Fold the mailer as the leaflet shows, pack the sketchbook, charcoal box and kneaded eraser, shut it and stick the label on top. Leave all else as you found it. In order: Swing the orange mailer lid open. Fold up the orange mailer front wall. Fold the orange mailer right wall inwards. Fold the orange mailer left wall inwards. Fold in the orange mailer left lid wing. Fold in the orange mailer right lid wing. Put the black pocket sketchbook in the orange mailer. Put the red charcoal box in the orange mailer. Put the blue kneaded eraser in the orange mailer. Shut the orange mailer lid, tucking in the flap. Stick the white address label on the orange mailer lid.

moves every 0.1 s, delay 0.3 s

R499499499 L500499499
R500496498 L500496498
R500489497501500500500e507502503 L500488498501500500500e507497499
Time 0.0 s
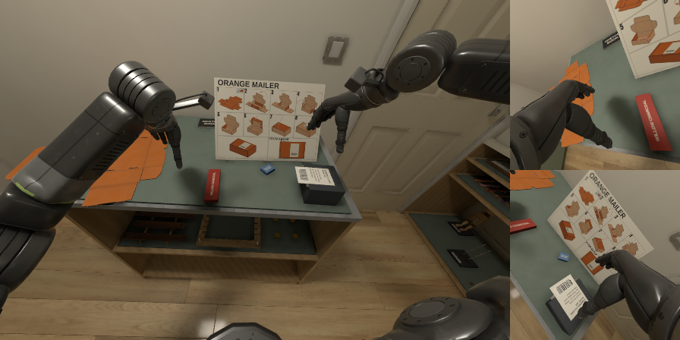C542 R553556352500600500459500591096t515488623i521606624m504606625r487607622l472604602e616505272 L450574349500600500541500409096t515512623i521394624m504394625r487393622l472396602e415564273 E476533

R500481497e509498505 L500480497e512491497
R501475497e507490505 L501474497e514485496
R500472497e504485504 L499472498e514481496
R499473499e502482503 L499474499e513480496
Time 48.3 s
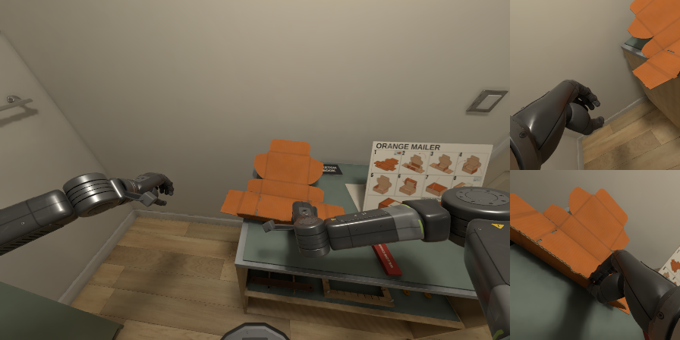C539 R537631338508597523514476596000t515534624i521546624m504546623r487546621l472548609e605566298 L427606344504598521483521404022t515472624i521435625m504434626r487434622l472432609e367562253 E500538

R482500506500496500500e487500508 B497499479
R482499505500496500500e487499508 B498498480
R484500505500496500500 B498498481
R486500505500497501500 B498499483
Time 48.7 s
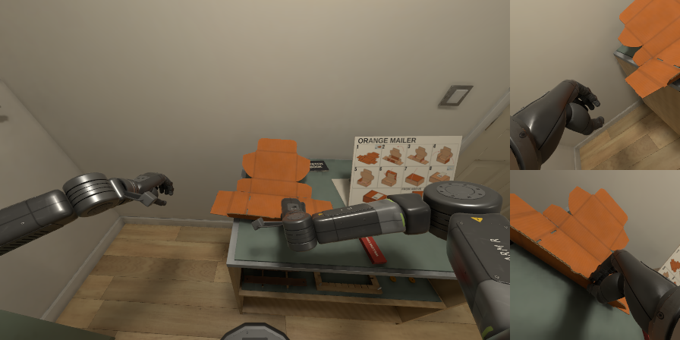C539 R527631342506597523507476597000t515534624i521546624m504546623r488546621l472548609e598566302 L427606344504598521483521404022t515472624i521435625m504434626r487434622l472432609e367562254 E500538

R488500504500497501500 B498499484
R489500503501497500500 B498499486
R491500502 B498499489
R493500501500499500500 B499499491
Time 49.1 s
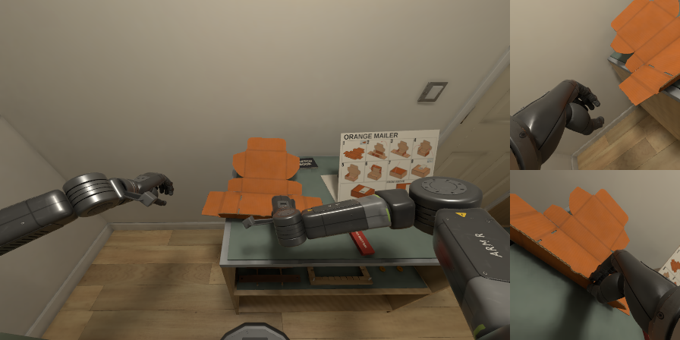C539 R520631344505597523502476597000t515534624i521546624m504546623r488545621l472548609e594566305 L427606344504598521483521404022t515472624i521435625m504434626r487434622l472432609e367562253 E500538

R495500501500499500500 B499499493
R498499501500499500500 B499499495
R500499500
hold
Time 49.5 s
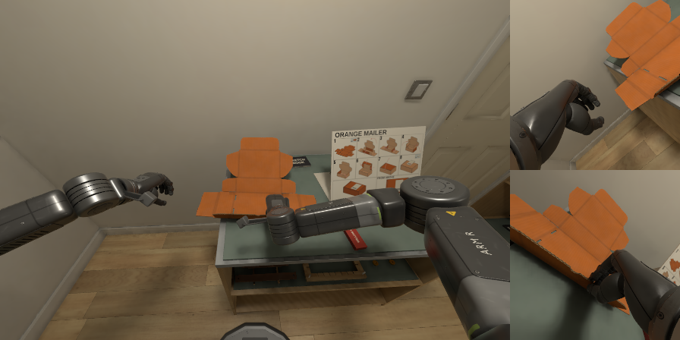C539 R516631345504597524499476597000t516534624i521546624m504546623r488546621l472548609e590567306 L427606344504598521483521404022t515472624i521435625m504434626r487434622l472432609e367562253 E500538

hold
Rt503529487i497483491m502488492
R501498499t501513496i499493497m501495497r500499499
Rt500499500i500501500m500501500r500501500
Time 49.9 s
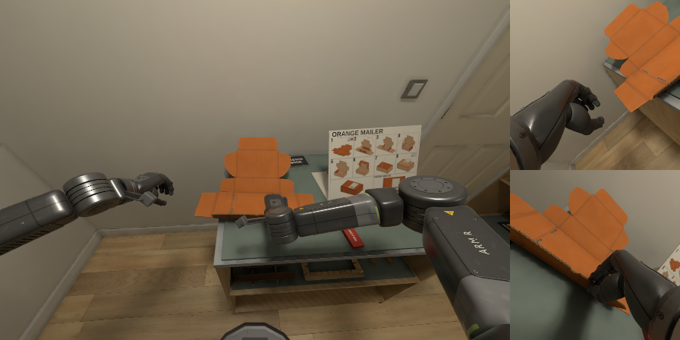C539 R515631345504597524498476597000t515534624i521546624m504546623r488546621l472548609e590567306 L427606344504598521483521404022t515472624i521435625m504434626r487434622l472432609e367562253 E500538

Rt500499500m500501500l500501500
Rt500499500i500501501m500502500r500502500l500503500
Rt500499500i500502501m500502500r500503500l500504500
Rt500497499i500504500m500505500r500505500l500505500
Rt499491500i500514501m499513501r500517501l500515501 L504499499
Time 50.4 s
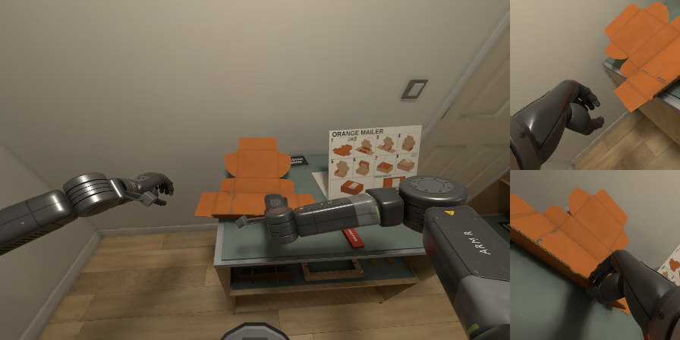C539 R515630345504597524498476597001t516532624i522548625m504547623r488547621l472549609e590567306 L427606344504598521483521404022t515472624i521435625m504434626r487434622l472432609e367562253 E500538

Rt499487500i500519501m500515501r500520501l500518500 L520503499
R500497499t500485501i500520500m500517501r500521500l500521500 L538508499499500501500
R500489497t500485500i499517499m500517501r500518500l500515500 L546510498
R500479495t500491500i499513499m500515501l501511500 L547509498499500501500
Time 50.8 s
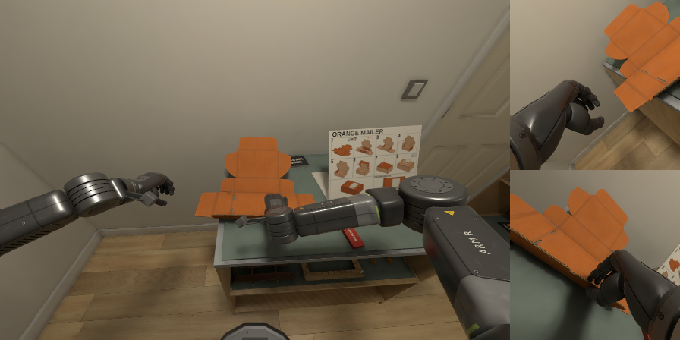C539 R515630345504597524498476597022t515523624i522560626m504560624r488562622l472564610e590567306 L431607344504598521483521404022t515472624i521435625m504434626r487434622l472432609e368563256 E500538

R501474493t500497500l501507500 L545508498499500501500
R502475496499500501500t500502500i500504500m500505500e505485500 L546509498e525517536
R514485514495500503500t500503500e518487493 L547510498498500500500
R527496534491500506500e528490486 L546509498498500501500
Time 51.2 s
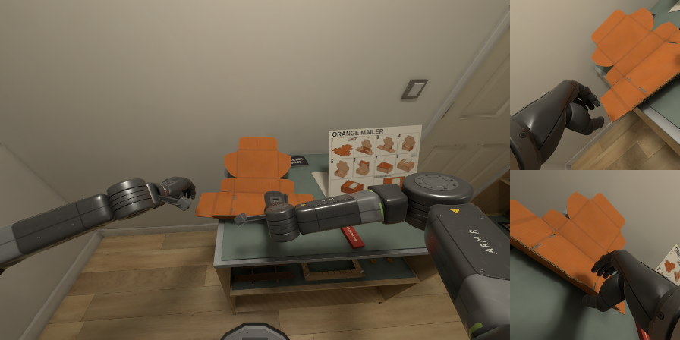C540 R515623343504597524498476597054t515510624i521579625m504579625r488580622l472581610e591564306 L450611344502598519483519403022t515472624i521435625m504434626r487434622l472432609e376572270 E500538

R534501543490501508500e530492484 L546509498
R535501545490501509500e522494487 L547510498499500501500
R533501544489501509500e513496492 L545510498
R532502544489501509500e508497495 L545509498499501500500
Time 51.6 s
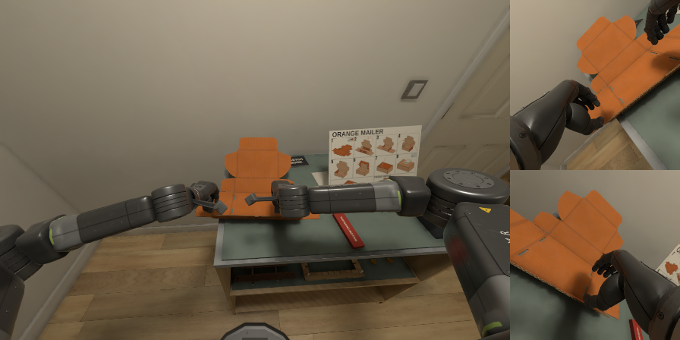C539 R522620353498599515500485599053t515513624i521580626m504581625r488580622l473583610e597560304 L467616343502599517483517403022t515472624i521435625m504434626r487434622l472432609e386577282 E500538

R531504544490501509500 L545509498499501501500
R530505544490501508500 L542508498499500501500
R525509541490501507500 L526505498
R520512540491501507500e474519513
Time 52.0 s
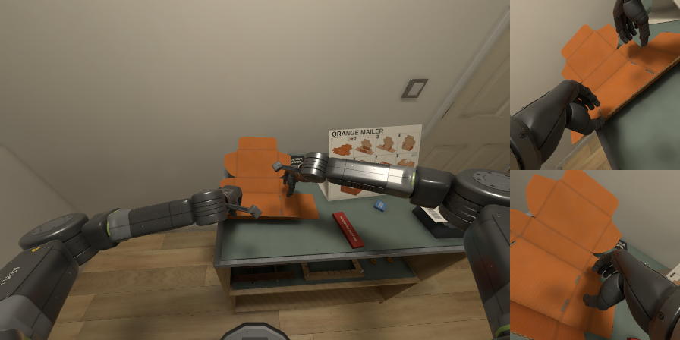C540 R537621374484599497502504600052t515513624i521580626m504581625r488580622l473583610e603558300 L489621343500599515482514403022t515472624i521435625m504434626r487434622l472432609e407585296 E500538

R512509527494501505500e478519509
R505504509
hold
hold
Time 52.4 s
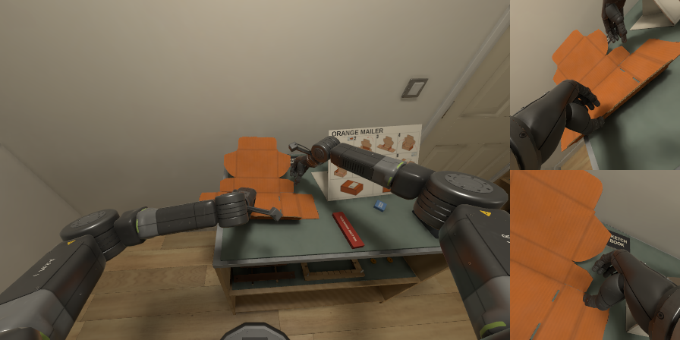C540 R545626389473595483502518598052t515513624i521580626m504581625r488580622l473583610e594564304 L496622342500599514483514402022t515472624i521435625m504434626r487434622l472432609e413587298 E500538

hold
hold
hold
R498499498 L498499500
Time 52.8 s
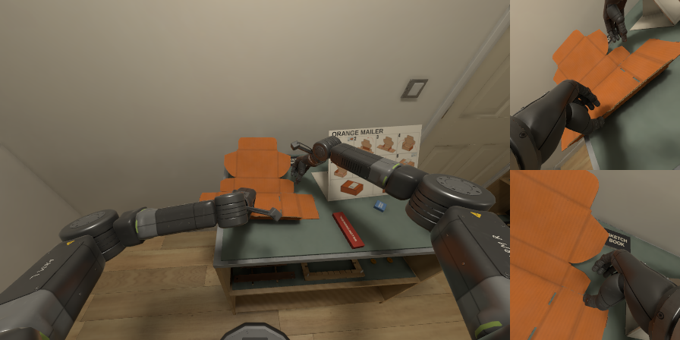C540 R545626390473595484502518598052t515513624i521580626m504581625r488580622l473583610e594565304 L496622342500599514482514403022t515472624i521435625m504434626r487434622l472432609e413587299 E500538

hold
L499499499
hold
hold
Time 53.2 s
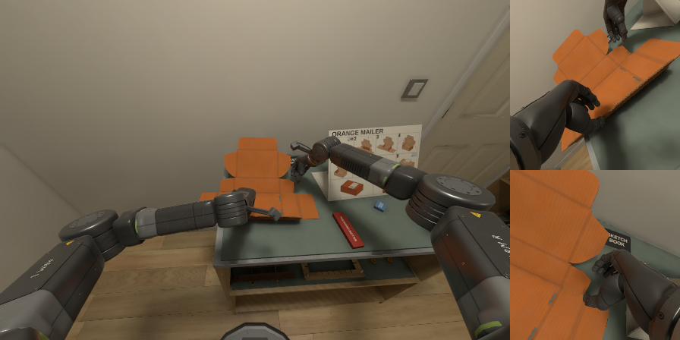C540 R545626390474595484502518598052t515513624i521580626m504581625r488580622l473583610e594565304 L495622342500599514482514403022t515472624i521435625m504434626r487434622l472432609e413587299 E500538

L488503499504500500500
L479508499507500500500
L483512499505501499500
L494514501502501499500
L499515503
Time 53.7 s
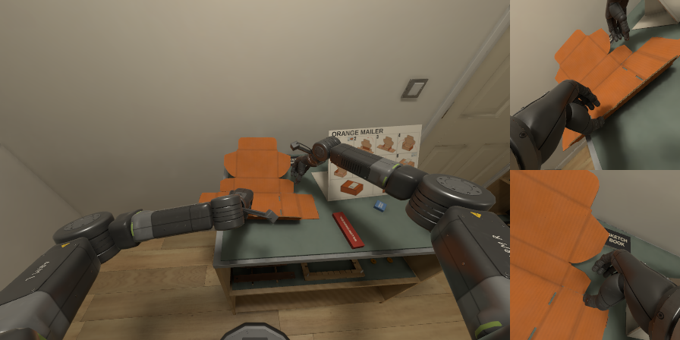C540 R545626390473595484502518598052t515513624i521580626m504581625r488580622l473583610e594565304 L492624342500598518482517403022t515472624i521435625m504434626r487434622l472432609e411588297 E500538

L501513502e502503499
L500507501
hold
hold
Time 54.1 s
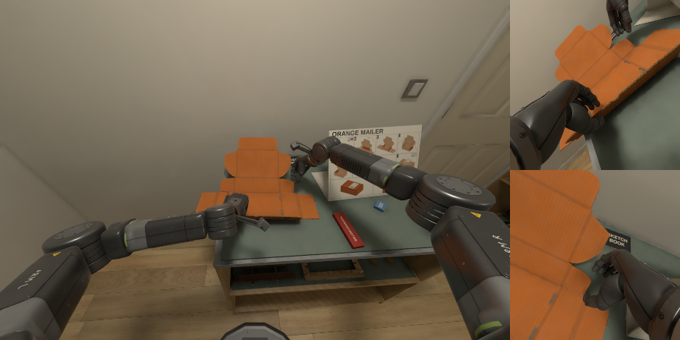C540 R545626390474595484502518598052t515513624i521580626m504581625r488580622l473583610e594565304 L490630344501598521482520404022t515472624i521435625m504434626r487434622l472432609e407591293 E500538

L500499498
Lt500497500i500503500m500504500r500503500l500503500
Lt500495500i500505500m500506500r500506500l500505500
Lt500495500i500505500m500506500r500506500l500505500
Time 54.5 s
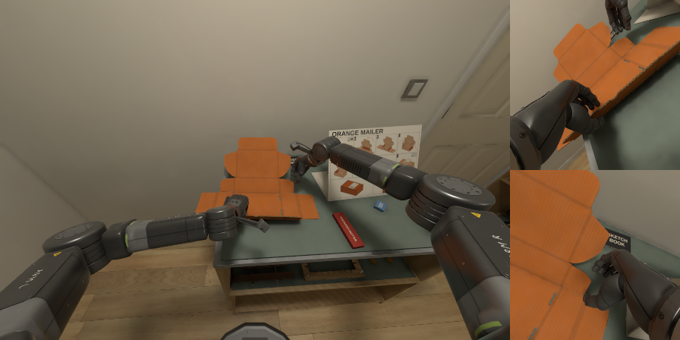C540 R545626390474595484502518598052t515513624i521580626m504581625r488580622l473583610e594565304 L489631344501598521482520404022t515472624i521435625m504434626r487434622l472432609e407591293 E500538

Lt500495500i500505500m500506500r500506500l500505500
Lt500496500i500505500m500506500r500506500l500505500
Lt500496500i500506500m500506500r500506500l500505500
Lt500496500i500506500m500506499r500506500l500505500
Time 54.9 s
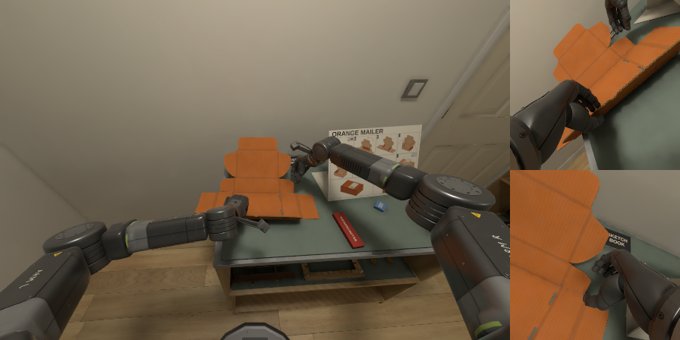C540 R545626390474595484502518598052t515513624i521580626m504581625r488580622l473583610e594565304 L490631344501598521482520404011t515466624i521440626m504441626r487440622l472438609e407591293 E500538

Lt500495500i500506500r500505500l500505500
Lt500494498i500504498r500506499l500507500
Lt502479491i499511494m501505497
Lt504467482i499518490m501508495
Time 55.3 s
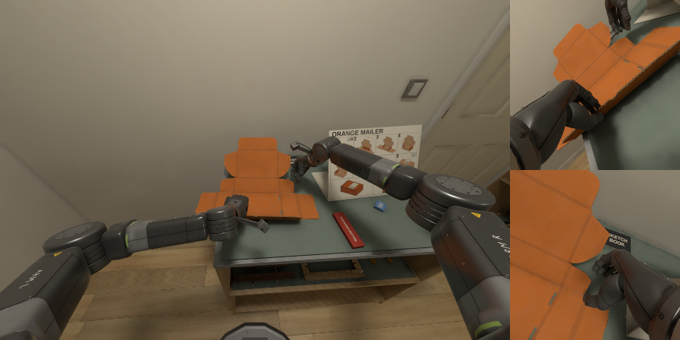C540 R545626390474595484502518598052t515513624i521580626m504581625r488580622l473583610e594565304 L490631344501598521482520404001t515463625i521446626m504448625r487448622l472444609e407591293 E500538

Lt505465480i499520490m501509495
Lt504466481i500521490m500510495r502505498l500501500
Lr502506497
Lt504467482
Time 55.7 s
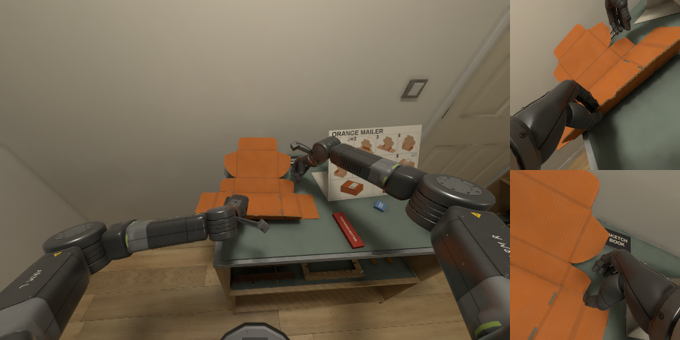C540 R545626390474595484502518598052t515513624i521580626m504581625r488580622l473583610e594565304 L490631344501598521482521404000t516460623i518447625m504448625r487451622l472450609e407591293 E500538

Lr500504498
hold
L499501499
L499502500
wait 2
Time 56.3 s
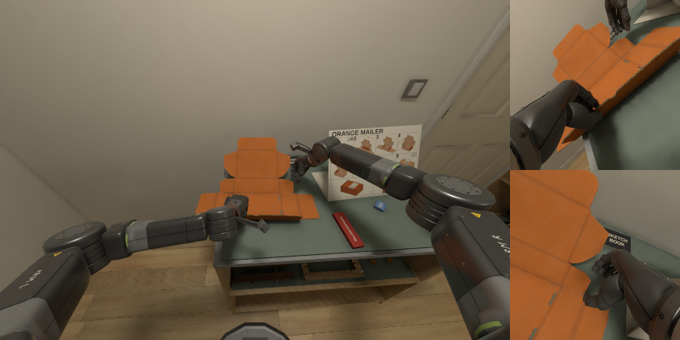C540 R545626390474595484502518598052t515513624i521580626m504581625r488580622l473583610e594565304 L490631344501598521482521404000t516460624i520447625m502449624r487452621l472450609e407591293 E500538

hold
L499505499
L499508499
L499508499
Lt502467481r501504498
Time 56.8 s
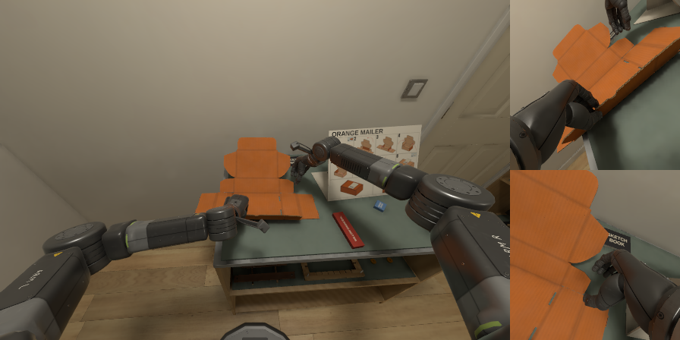C539 R545626390474595484502518598052t515513624i521580626m504581625r488580622l473583610e594565304 L490631344501598521482521404000t516460624i520447625m502449624r487452621l472450609e407591293 E500538

R499500500500499500500 L499507504497499501500
R499501500 L499506508495499501500
R497507500500499499500 L499506511494499501500
R495514499500499497500 L499506511494499501500
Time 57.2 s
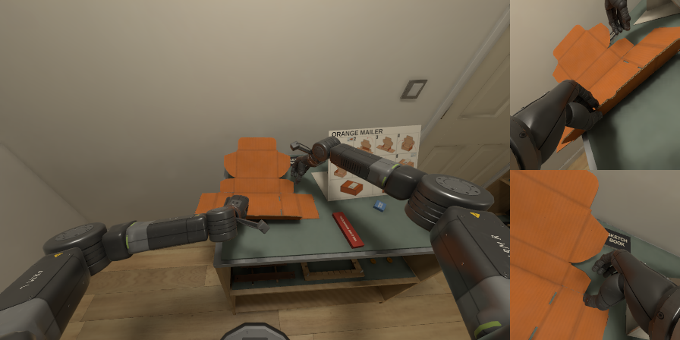C539 R545626390474595484502517598052t515513624i521580626m504581625r488580622l473583610e594565305 L490632344501598521482521404000t516460623i520447625m502450624r487453621l472450609e407591294 E500538

R494517499500499496500 L499507511494499500500t504466481m502508496
R495515498500500497500 L499507509495499500500
R496505491500500498500 L499507505
R498494483
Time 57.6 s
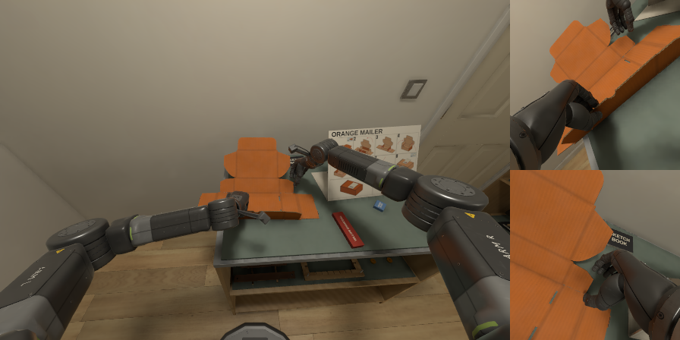C539 R544631389477596483501517598052t515513624i521580626m504581625r488580622l473583610e592567306 L490631348500599514482514403000t516460623i520448625m502450624r487452621l472450609e409589296 E500538

R500488479501500500500 Lm502510495r502506497l501502499
R498490478502500500500
R496492478503498501500e519492490
R494493478504496502500
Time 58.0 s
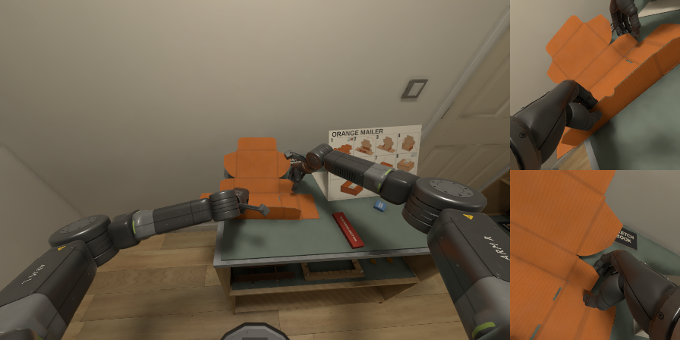C539 R543632384479596484501517599053t515513624i521581626m504581625r488580622l473583610e597566303 L490631350500599511483511402000t516459623i520447625m503449625r487451622l472450610e409589296 E500538

R490495480506493503500
R486496484507491504500i501498499
R482497491507490505500
R478497498507490504500 Lt504468483m501510494l502501499
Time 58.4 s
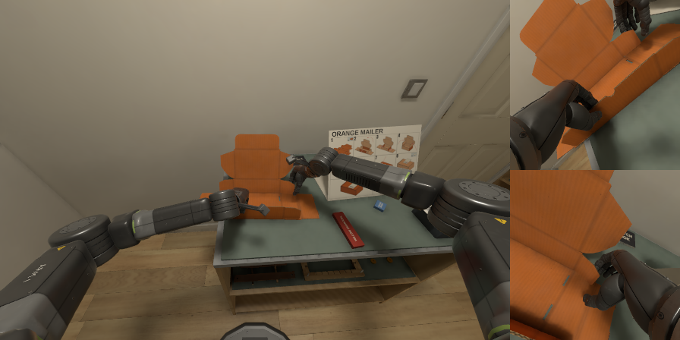C539 R541629376478597488497511599053t515513624i520582626m504581625r488580622l473583610e605564298 L490631350500599511483511402000t516459623i521447625m504449625r488451622l472451609e409589296 E500538

R476499501504492502500
R476502502501494501500
R478505503500495499500
R480508505501495498500i501501501
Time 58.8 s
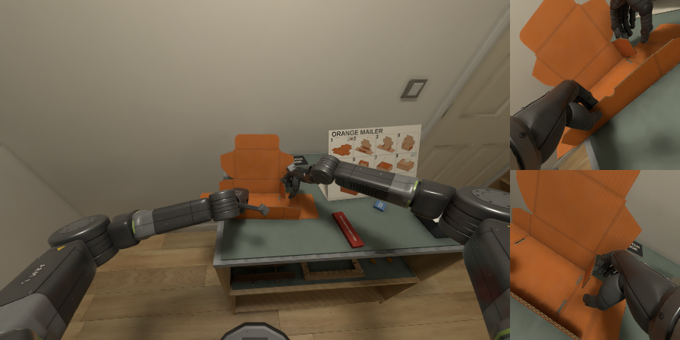C539 R533628373473596495483500599052t515513624i521580625m504581625r488580622l473583610e605566298 L490631350500599511483511402000t517459623i521447625m505449625r488451621l473450609e409589297 E500538

R482512507501496497500
R487511508501497497500i500501501
R503499502501498499500e500496501
R519486497501498501500i499500500e517489492 Lm500511494l501500500
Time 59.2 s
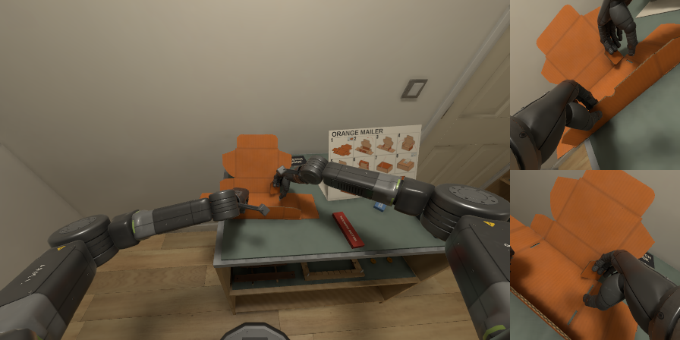C539 R525630374475597494476500597052t515513624i521579625m504581625r488580622l473583610e600568301 L490631350501599511483511402000t517459623i521447625m505449625r488451621l473450609e409589297 E500538

R528478498502498502500
R528477502502497503500 Lm498512493
R527478507502496503500
R525480510501496503500 Lm496514492l499500500
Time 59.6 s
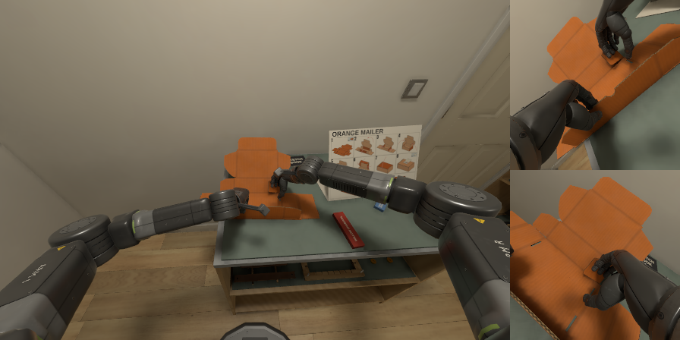C539 R526630375477597494473499596052t515513624i521580626m504580625r488580622l473583610e599567301 L490631350501599511483511402000t517459623i521447625m507449625r488451621l473450609e410589296 E500538

R515488507
R505496502500499501500
hold
Lm498513492l500501500
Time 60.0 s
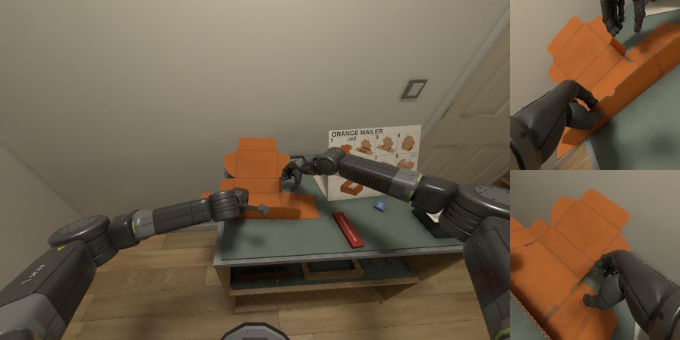C539 R538620379473596496468495594052t515513624i521580626m504580625r488580622l473583610e607564297 L490631350500599512483511402000t517459623i521447625m507449625r488451621l473450609e409589297 E500538

hold
hold
R498499485503499500500 L500506495t504468483m498514491r501507496l501502499
R498499471506497499500 L500506493
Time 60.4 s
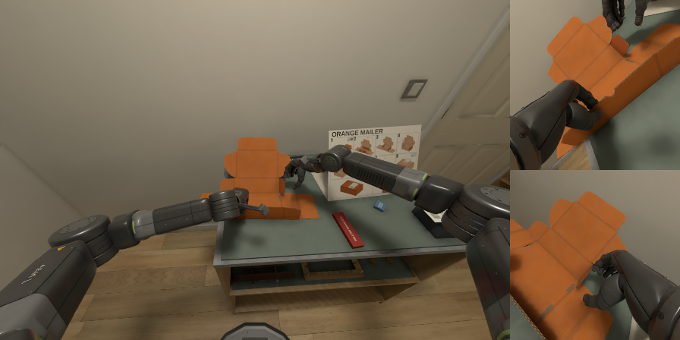C539 R538620379472596495467495594052t515513624i521580626m504580625r488580622l473583610e607564296 L490631350500599512483511402000t517459623i521447625m507449625r488451621l472450609e409589296 E500538

R499498465507496499500 L500506493m499513492
R498498465507496500500 Lm501510495l501500500
R498499466507495500500e519499480 Lm502508496r501506497
R498500466507495499500
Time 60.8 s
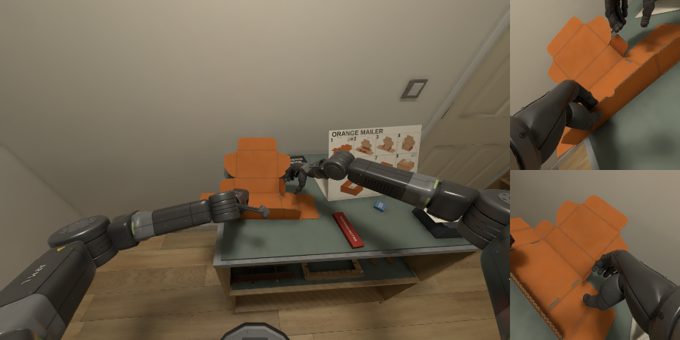C539 R538620371473596500464490593052t515513624i521580626m504580625r488580622l473583610e612564293 L490631349501599512483511402000t516459623i521447625m503449624r488451621l473451609e409589296 E500538

R498499466507496499500 Lm500511494l499500500
R498502468506496499500
R498514482504496499500
R497524499502496499500 Lm503506497
